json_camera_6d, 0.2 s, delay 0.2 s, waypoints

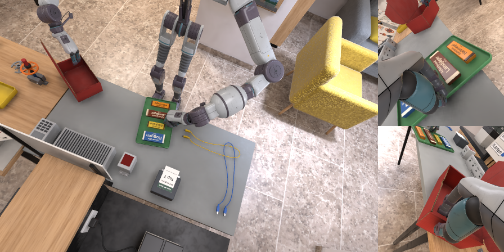R -663 -388 1286, -22 42 88, 59 78 -23, 5, tips 22 44 153, 30 69 154, 6 70 154. L -93 -11 1281, -20 42 89, 93 36 4, 0, tips 21 -51 152, 30 -65 154, 6 -64 153. Base. Camera 1992, 18 -40 -90
{"right": {"position": [-0.663, -0.388, 1.286], "rotation": [0.777, -0.470, 0.418, 0.590, 0.775, -0.225], "gripper": 0.005, "thumb": [0.022, 0.044, 0.153], "index": [0.030, 0.069, 0.154], "middle": [0.006, 0.070, 0.154]}, "left": {"position": [-0.093, -0.011, 1.281], "rotation": [0.300, -0.834, 0.463, 0.934, 0.357, 0.037], "gripper": 0.000, "thumb": [0.021, -0.051, 0.152], "index": [0.030, -0.065, 0.154], "middle": [0.006, -0.064, 0.153]}, "base": [0.000, 0.000, 0.000]}

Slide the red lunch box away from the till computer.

{"right": {"position": [-0.665, -0.391, 1.287], "rotation": [0.780, -0.467, 0.417, 0.586, 0.778, -0.225], "gripper": 0.007, "thumb": [0.022, 0.043, 0.153], "index": [0.030, 0.070, 0.154], "middle": [0.006, 0.071, 0.154]}, "left": {"position": [-0.092, -0.012, 1.283], "rotation": [0.304, -0.835, 0.460, 0.934, 0.356, 0.029], "gripper": 0.017, "thumb": [0.021, -0.040, 0.153], "index": [0.030, -0.077, 0.155], "middle": [0.006, -0.077, 0.154]}, "base": [0.000, 0.000, 0.000]}
